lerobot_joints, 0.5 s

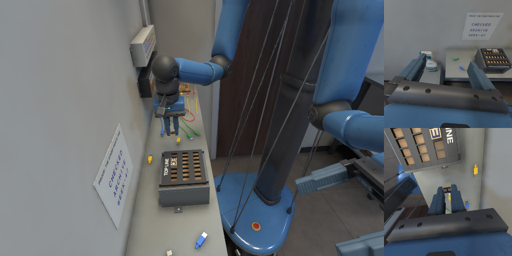R joints -28 16 97 0 -113 139, 468 -11 144, -1 0 -100, 93 -36 0, 17. L joints 67 2 119 67 -101 109, 402 455 292, 84 -33 -42, -43 -89 -16, 94. Torso joints 803. Base. Camera 620 515 552, -32 -74 -59, -91 42 -3
{"right_j1.pos": -27.9, "right_j2.pos": 15.5, "right_j3.pos": 97.4, "right_j4.pos": 0.0, "right_j5.pos": -113.3, "right_j6.pos": 139.1, "right_grip.pos": 18, "left_j1.pos": 66.9, "left_j2.pos": 1.8, "left_j3.pos": 119.0, "left_j4.pos": 67.4, "left_j5.pos": -101.0, "left_j6.pos": 108.9, "left_grip.pos": 100, "t1.pos": 803.4, "forward.pos": 0.0, "left.pos": 0.0, "turn_left.pos": 0.0}

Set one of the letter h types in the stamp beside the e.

{"right_j1.pos": -33.9, "right_j2.pos": 24.7, "right_j3.pos": 82.9, "right_j4.pos": 0.2, "right_j5.pos": -107.7, "right_j6.pos": 145.2, "right_grip.pos": 14, "left_j1.pos": 66.9, "left_j2.pos": 1.7, "left_j3.pos": 119.2, "left_j4.pos": 67.5, "left_j5.pos": -101.1, "left_j6.pos": 108.9, "left_grip.pos": 100, "t1.pos": 803.3, "forward.pos": 0.0, "left.pos": -0.1, "turn_left.pos": 0.0}
